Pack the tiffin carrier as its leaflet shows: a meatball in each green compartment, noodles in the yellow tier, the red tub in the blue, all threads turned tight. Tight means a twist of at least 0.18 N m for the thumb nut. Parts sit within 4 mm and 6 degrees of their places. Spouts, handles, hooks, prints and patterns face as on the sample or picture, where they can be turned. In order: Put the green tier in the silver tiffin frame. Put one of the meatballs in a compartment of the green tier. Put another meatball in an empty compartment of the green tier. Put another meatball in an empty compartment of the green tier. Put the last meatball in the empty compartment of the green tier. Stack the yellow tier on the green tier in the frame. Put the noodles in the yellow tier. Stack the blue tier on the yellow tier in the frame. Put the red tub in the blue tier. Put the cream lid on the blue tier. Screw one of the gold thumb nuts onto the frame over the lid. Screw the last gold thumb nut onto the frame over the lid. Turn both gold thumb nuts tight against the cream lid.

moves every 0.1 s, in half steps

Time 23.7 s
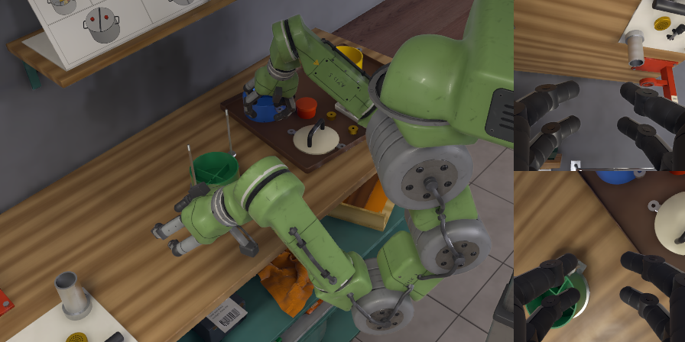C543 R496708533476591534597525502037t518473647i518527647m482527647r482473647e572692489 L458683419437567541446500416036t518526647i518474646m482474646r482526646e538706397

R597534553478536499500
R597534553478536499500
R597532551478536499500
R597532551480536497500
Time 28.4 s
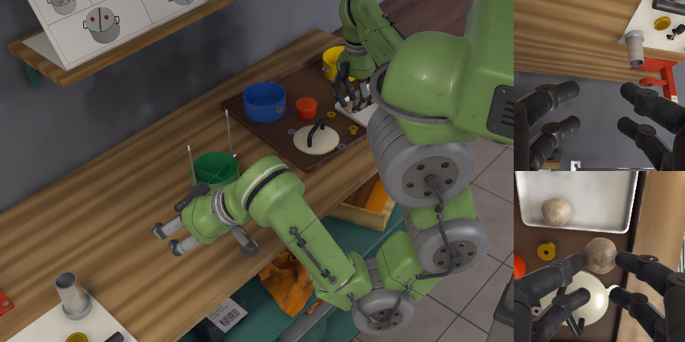C543 R546726560500600500571500430025t518481647i518522647m482517646r482483646e587688500 L457683419437567540446500416036t518526647i518474646m482474646r482526646e538706397

R415452458500476502500
R415452458500478502500
R417454458500478502500
R415452458500476502500
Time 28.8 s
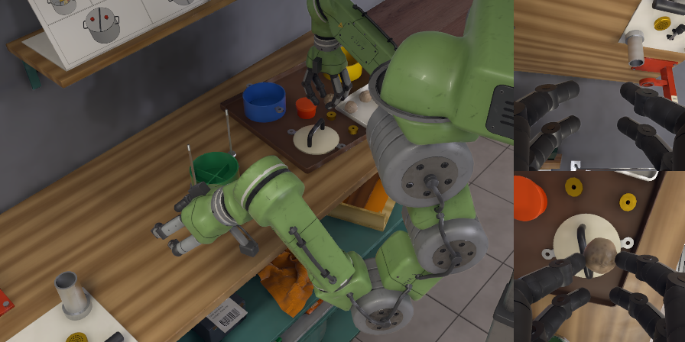C543 R528716551500600500582500443025t518481647i518522647m482517646r482483646e579681500 L457683419437567540446500416036t518526647i518474646m482474646r482526646e538706397

R415452458500476500500
R415452458498478500500
R415452458498478502500
R415452458500476502500
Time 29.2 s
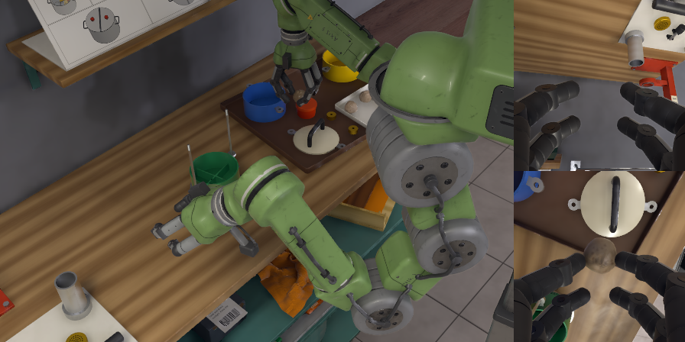C543 R509707542501600500591499458025t518481647i518522647m482517646r482483646e568671502 L457683419437567540446500416036t518526647i518474646m482474646r482526646e538706397

R417452458500476502500
R417452458500478502500
R415452456500478502500
R413458455500476502500
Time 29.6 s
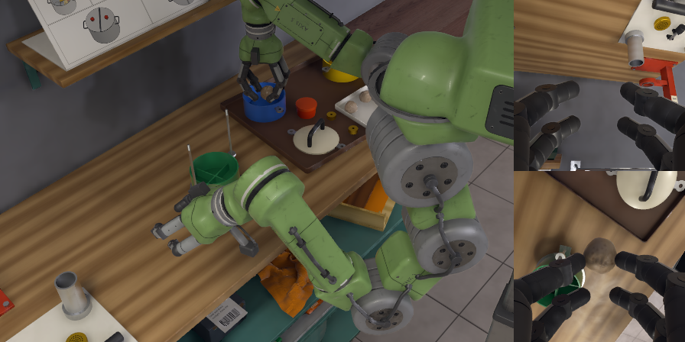C543 R491697533501600500597499474025t518481647i518522647m482517646r482483646e555662502 L457683419437567540446500416036t518526647i518474646m482474646r482526646e538706397

R411464455500476502500
R409476455500478502500
R409492455500478502500
R419524460500476504500
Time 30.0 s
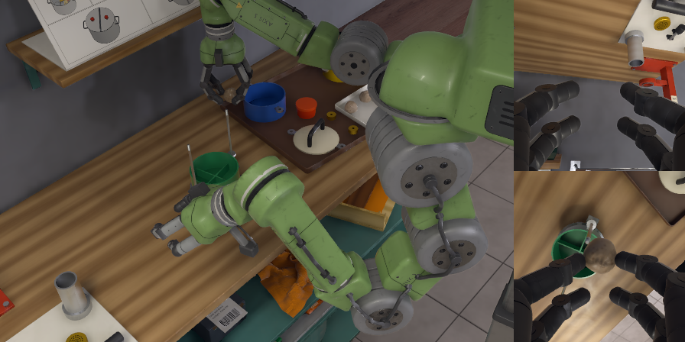C543 R471692524501600500600498491024t518481647i518522647m482517646r482483646e539655500 L457683419437567540446500416036t518526647i518474646m482474646r482526646e538706397

R433554466500476504500
R459582479500478504500t500503499i500494498
R480598491500478504500
R496604498500478502500
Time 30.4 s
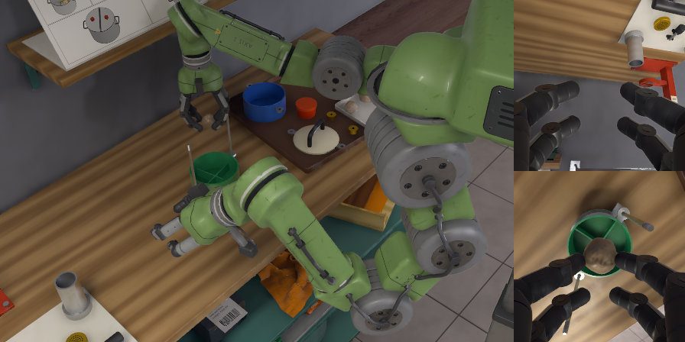C543 R460707518501600500600499509024t518481647i518522647m482517646r482483646e532663498 L457683419437567541446500416036t518526647i518474646m482474646r482526646e538706397

R504600502500480502500
R506580502500484504500
R506554502500488504500
R504526502
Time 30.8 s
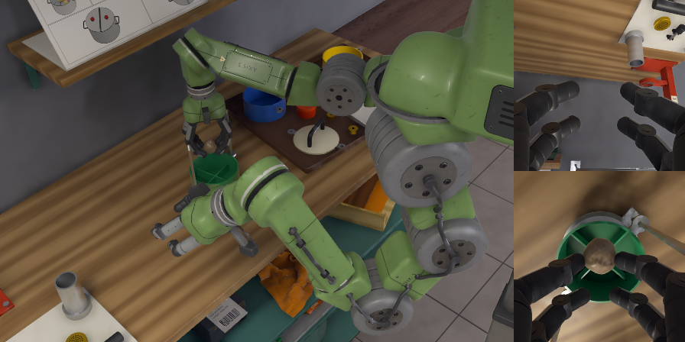C543 R460724518500600500598500521024t518481647i518521647m482517646r482483646e534671498 L457683419437567541446500416036t518526647i518474646m482474646r482526646e538706397

hold
hold
hold
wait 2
R506500502
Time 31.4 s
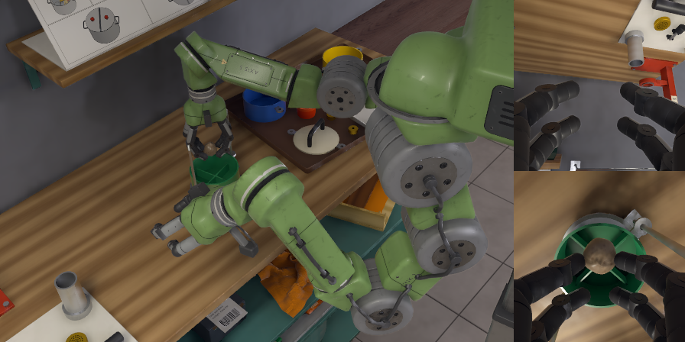C543 R460725518500600500598501522024t518481647i518521647m482517646r482483646e534672498 L457683419437567541446500416036t518526647i518474646m482474646r482526646e538706397

hold
R504498500
hold
hold
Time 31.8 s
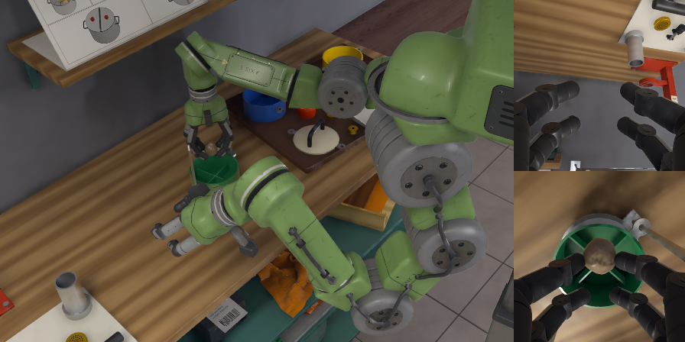C543 R460725518499600500598501522024t518481647i518521647m482517646r482483646e535672498 L457683419437567541446500416036t518526647i518474646m482474646r482526646e538706397

R502512500
R502526500
R502534498
R502536498
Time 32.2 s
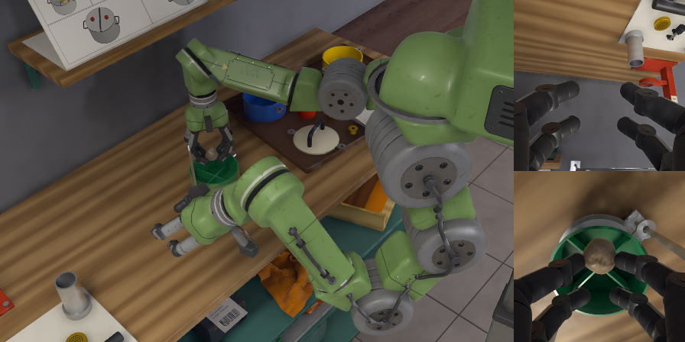C543 R460730518500600500598500521024t518481647i518521647m482517646r482483646e535674498 L457683419437567541446500416036t518526647i518474646m482474646r482526646e538706397

R502536500500500500500
R502532500
R502522500
R504514500
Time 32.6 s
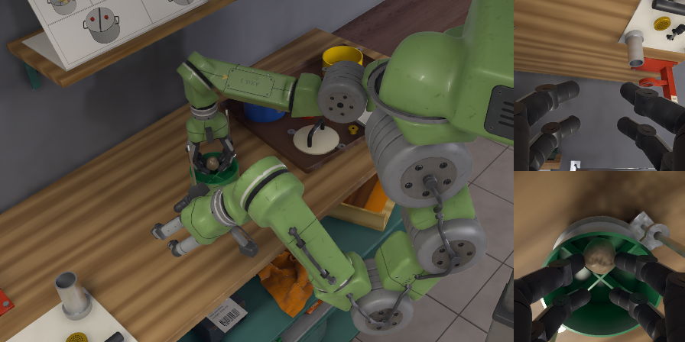C543 R460737518500600500598500521024t518481647i518521647m482517646r482483646e534675498 L457683419437567541446500416036t518526647i518474646m482474646r482526646e538706397

R504506500
R504502500
hold
hold
Rt500502500i500497500
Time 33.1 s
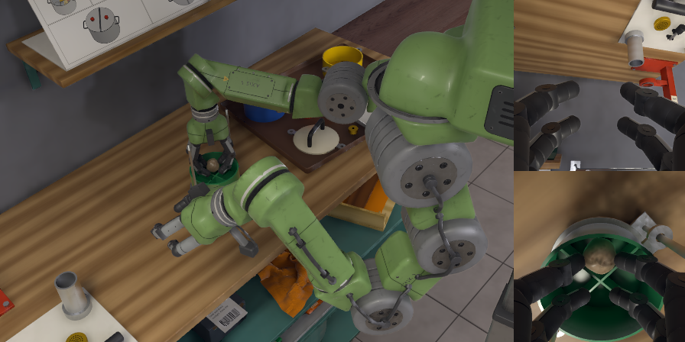C543 R460738518500600500598500522024t518481647i518521647m482517646r482483646e535676498 L457683419437567541446500416036t518526647i518474646m482474646r482526646e538706397

Rt500501500i500499500
Rt500499500i500501500m500501500r500499500
Rt500498500i500502500m500502500r500498500
Rt500497499i500502499m500503500r500497500
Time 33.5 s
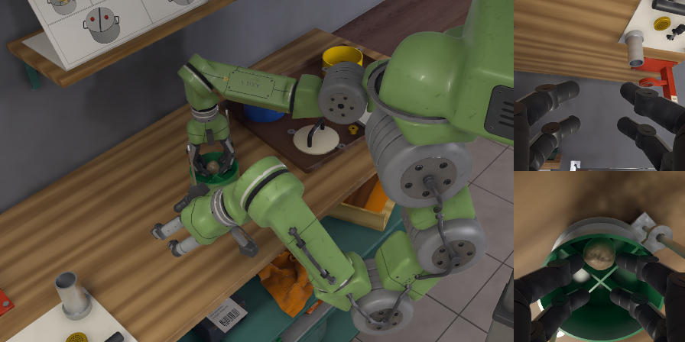C543 R460738518500600500598500521028t518479647i518523647m482518646r482482646e535676498 L457683419437567541446500416036t518526647i518474646m482474646r482526646e538706397

Rt500497499i500503499m500504500r500495500
Ri500501499m500504500
Rt500499500i500501500
R504492500
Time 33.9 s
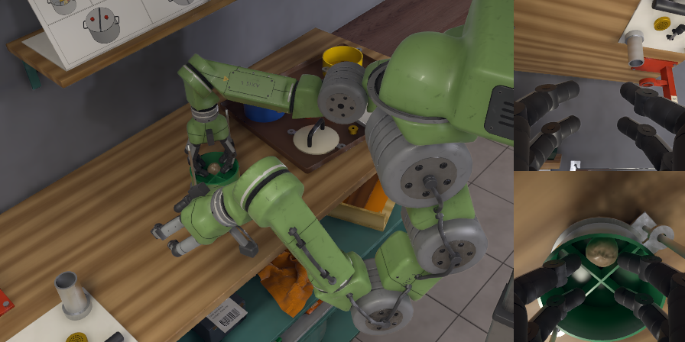C543 R460738518500600500598500521031t518477646i518524646m482522646r482478646e535676498 L457683419437567541446500416036t518526647i518474646m482474646r482526646e538706397

R504482500
R502476500i500499500
R502474500
R502480500
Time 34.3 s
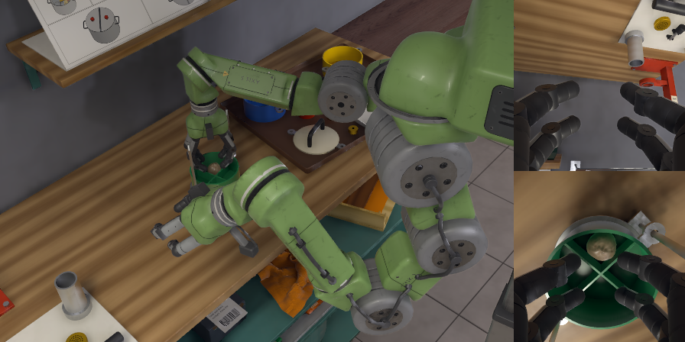C543 R460733518500600500598500521031t518476647i518524646m482522646r482478646e535675498 L457683419437567541446500416036t518526647i518474646m482474646r482526646e538706397

R502488500i500499500
hold
hold
hold
R504478500500502500500t500496500i500504500m500505500r500495500
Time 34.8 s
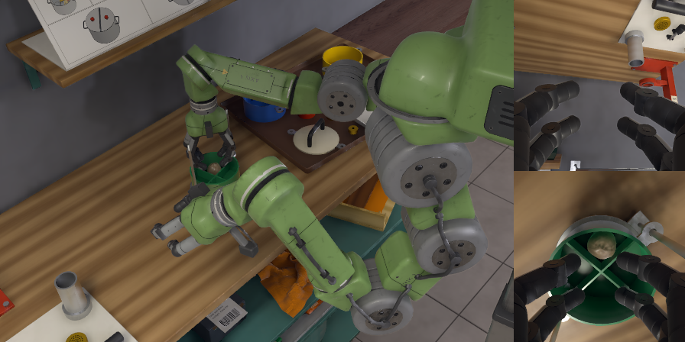C543 R460733518500600500598500521030t518476647i518523646m482522646r482478646e535674498 L457683419437567541446500416036t518526647i518474646m482474646r482526646e538706397

R504456500500508500500
R502426500500526500500
R506408500500542500500
R512394506500550500500
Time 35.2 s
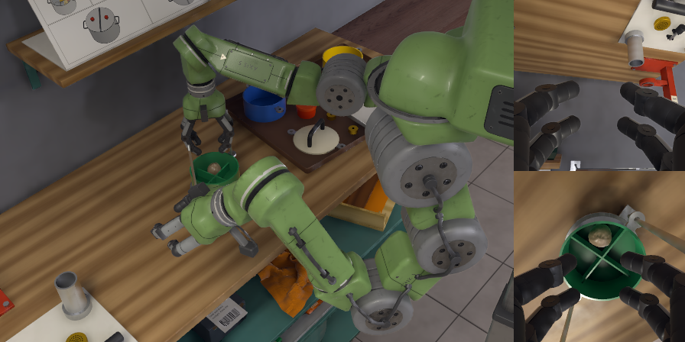C543 R460719518499600500600501504038t518473647i518527647m482527646r482473646e534670498 L457683419437567541446500416036t518526647i518474646m482474646r482526646e538706397

R526396517500554498500
R545410533500556498500e518454517 Le498502500
R563430548500556498500
R580456560500556498500
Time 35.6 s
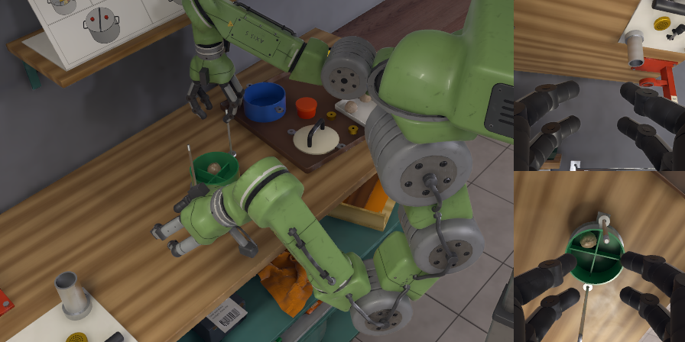C543 R468700525499600500594501465038t518473647i518527647m482527646r482473646e538662501 L457683419437567541446500416036t518526647i518474646m482474646r482526646e538706397

R588478567498556498500
R592496569498554498500
R592508569500556498500
R590518567500556498500
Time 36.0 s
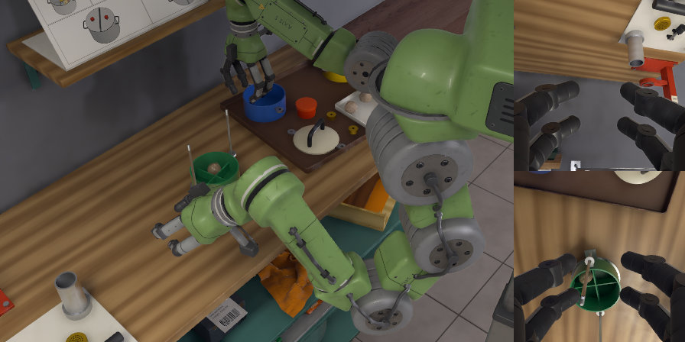C543 R486698539499600500572501431038t518473647i518527646m482527646r482473646e550664505 L457683419437567541446500416036t518526647i518474646m482474646r482526646e538706397

R588522567500556498500
R588524567500554498500
R590526567500554498500
R588526565500554498500
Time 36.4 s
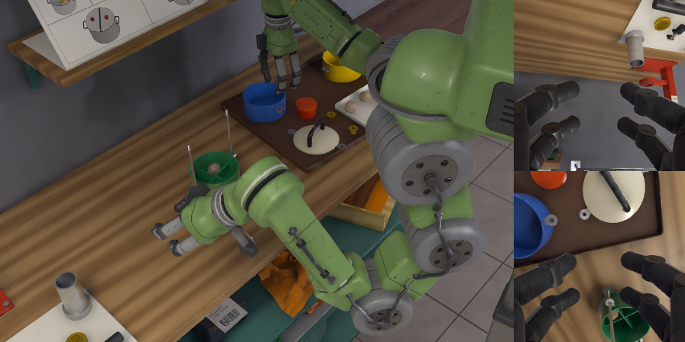C543 R505703553499600500539500408038t518473647i518527646m482527646r482473646e562669509 L457683419437567541446500416036t518526647i518474646m482474646r482526646e538706397

R588524565500554498500
R586524564500556498500
R586524564500556498500
R586524564500554500500
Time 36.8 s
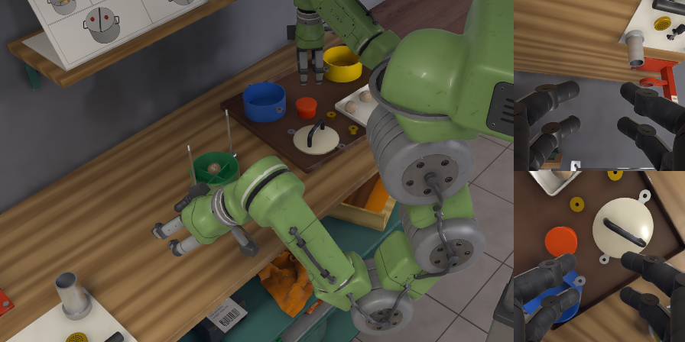C543 R523708567500600500499500400038t518473647i518527646m482527646r482473646e570674513 L457683419437567541446500416036t518526647i518474646m482474646r482526646e538706397

R586524564502554500500
R586524564502554498500
R586524562500554498500
R586528562500554500500
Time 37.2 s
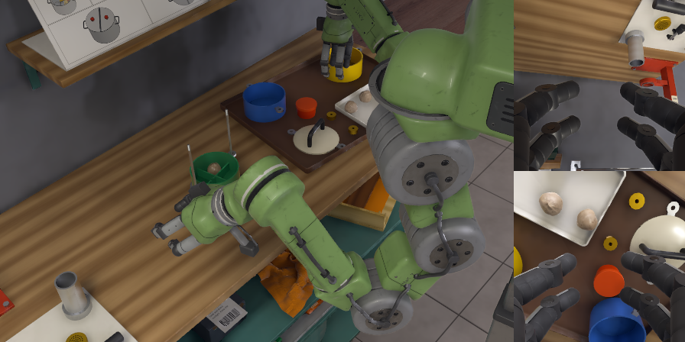C543 R541714581500600500460499408038t518473647i518527646m482527646r482473646e577679519 L457683419437567541446500416036t518526647i518474646m482474646r482526646e538706397

R582534560502554500500
R571550552502552498500
R557564540502546498500
R535560523502528500500
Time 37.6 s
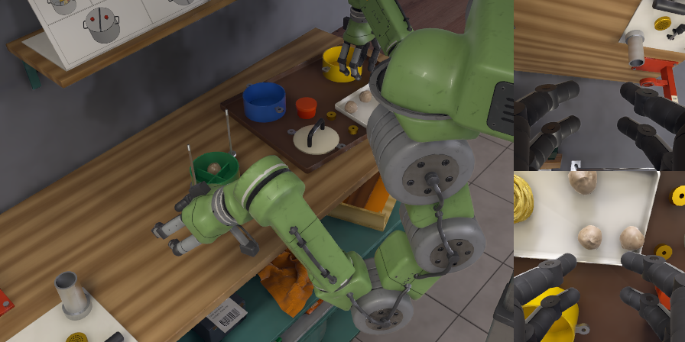C543 R556725593500600500429500430038t518473647i518527646m482527646r482473646e582688525 L458683419437567541446500416036t518526647i518474646m482474646r482526646e538706397

R516546508502510500500
R504524500
hold
hold
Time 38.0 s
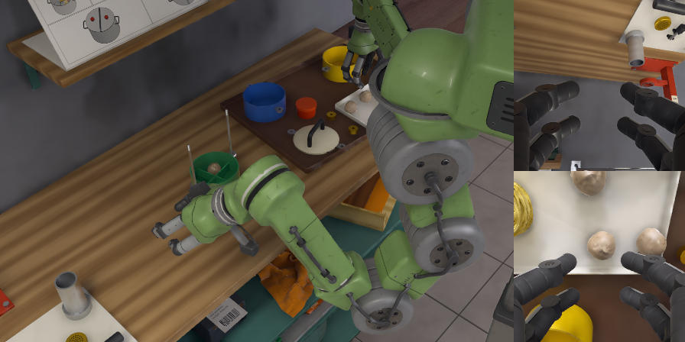C543 R558731594500600500425500433038t518473647i518527646m482527646r482473646e584691525 L457683419437567541446500416036t518526647i518474646m482474646r482526646e538706397

R500498498500500500500
hold
R500502498e498510504 Le484508500
R500512496e500514500
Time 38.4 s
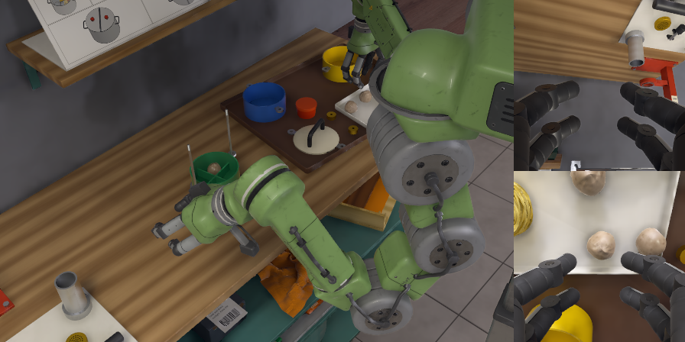C543 R558731594500600500425500433038t518473647i518527646m482527646r482473646e583692525 L458683419437567541446500416036t518526647i518474646m482474646r482526646e537706397

R498524496
R498532496
R500536496
R502528496
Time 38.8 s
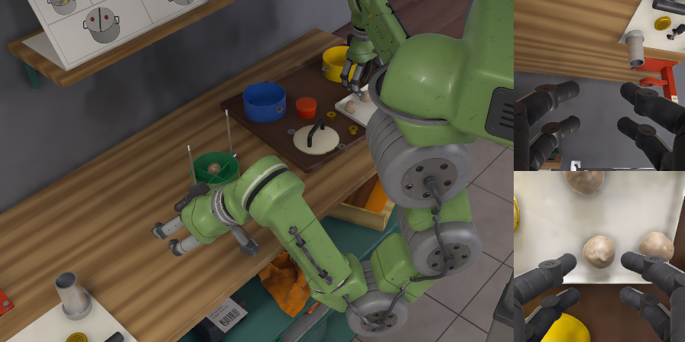C543 R558738594500600500425500433038t518473647i518527646m482527646r482473646e584695524 L457683419437567541446500416036t518526647i518474646m482474646r482526646e536707396

R502518498
hold
hold
R500498498
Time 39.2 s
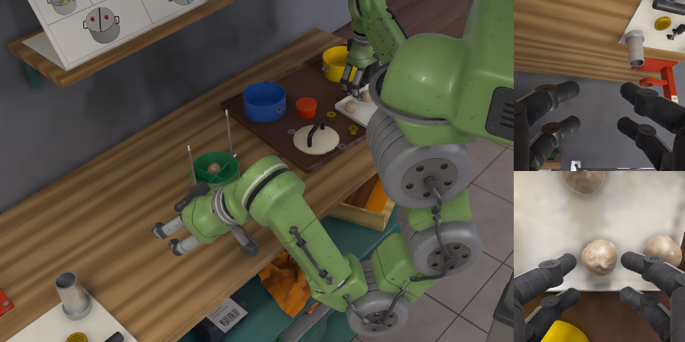C543 R558741594500600500425500433038t518473647i518527647m482527646r482473646e584696524 L457683419437567541446500416036t518526647i518474646m482474646r482526646e536707396

hold
Rt500503500i500497500m500498500r500502500
Rt500509500i500492500m500492500r500508500
Rt500512500i500488500m500489500r500511500
Rt500508500i500489500m500489500r500511500
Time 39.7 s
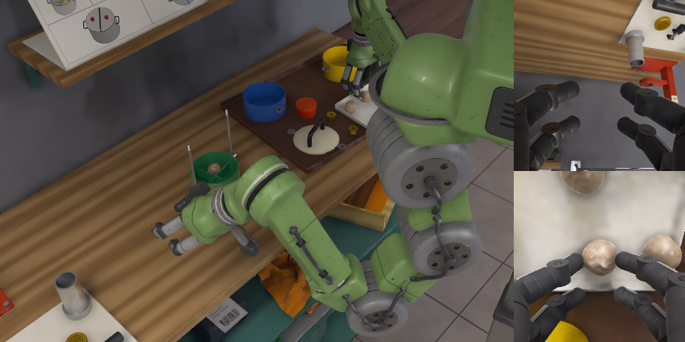C543 R558741594500600500425500433026t518480647i518522647m482520646r482480646e584696524 L458683419437567541446500416036t518526647i518474646m482474646r482526646e536707396

Rt500501499i500498499m500500499r500501500
Rt500502498i500497498m500502499r500498499
R502496498
R498480496t500505499i500495499m500499500r500501500
